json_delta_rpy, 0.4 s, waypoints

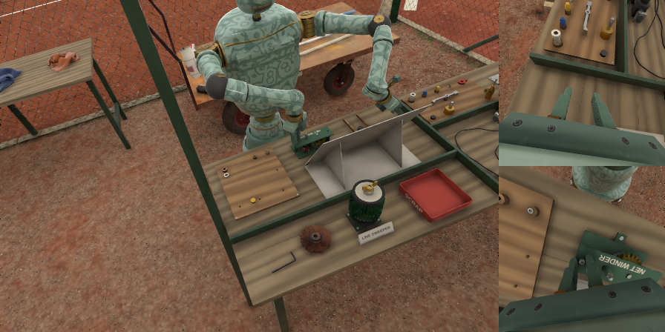R 457 -38 67, 1 0 -100, -51 86 0, 16. L 526 417 75, 4 63 -77, 100 -7 -1, 37. Base. Camera 1354 -483 1025, -66 16 -73, 39 91 -15

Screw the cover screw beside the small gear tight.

{"right": {"position": {"x": -0.2, "y": -0.2, "z": 0.4}, "rotation": {"roll": 0.0, "pitch": 0.0, "yaw": -0.5}, "grip": 0.00}, "left": {"position": {"x": 0.0, "y": -0.2, "z": 0.1}}, "base": {"forward": 0.1, "left": 0.2, "turn_left": 0.0}}
